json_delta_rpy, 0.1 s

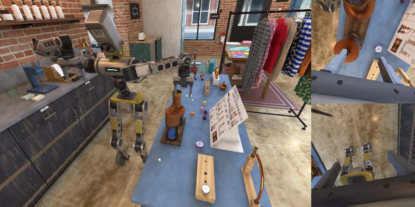R 314 -134 436, 0 0 -100, 0 -100 0, 110. L 214 498 327, 0 0 -100, -1 100 0, 74. Base. Camera 1026 551 751, -83 -23 -51, -24 97 -4

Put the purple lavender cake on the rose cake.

{"base": {"forward": 25.8, "left": 0.0, "turn_left": -0.1}}
